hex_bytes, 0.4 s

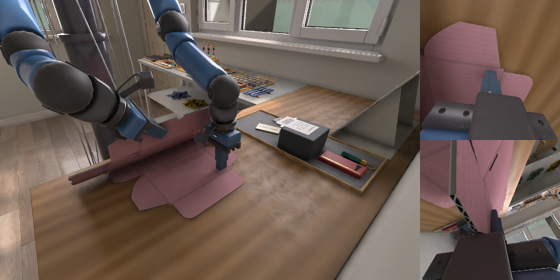R -125 248 443, 43 67 60, -63 -25 73, 7. L 35 383 482, 0 100 0, 64 0 -77, 0. Base. Camera 1158, 0 53 85, 100 0 0

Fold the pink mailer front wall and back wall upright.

736B5E758A508085ABFF8800800800800800800FF4800800800
